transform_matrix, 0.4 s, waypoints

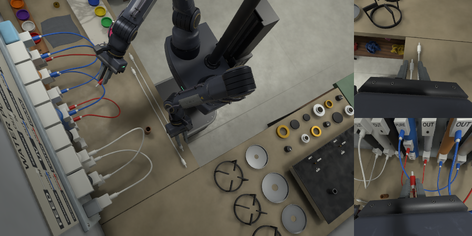R 554 -44 1126, 56 27 -78, 30 -95 -11, 14. L 341 304 941, 0 64 -77, 100 0 0, 26. Base. Camera 661 384 2087, -29 -16 -94, -86 48 18
right matrix: 0.771 0.296 0.563 0.554 0.167 -0.948 0.271 -0.044 0.614 -0.115 -0.781 1.126; gripper: 0.014
left matrix: 0.002 1.000 0.000 0.341 0.768 -0.001 0.640 0.304 0.640 -0.001 -0.768 0.941; gripper: 0.026
base: 0.000 0.000 0.000

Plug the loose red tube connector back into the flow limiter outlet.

right matrix: 0.710 0.008 0.705 0.635 -0.116 -0.985 0.128 -0.049 0.695 -0.173 -0.698 1.132; gripper: 0.000
left matrix: 0.002 1.000 0.000 0.341 0.768 -0.001 0.640 0.305 0.640 -0.002 -0.768 0.940
